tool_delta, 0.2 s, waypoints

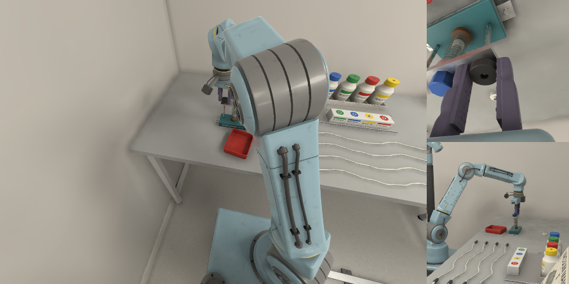R 32 364 493, 0 100 0, -92 0 38, 24. Camera 489, 0 79 61, 100 0 0

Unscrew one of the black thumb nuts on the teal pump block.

R505499501500500444492
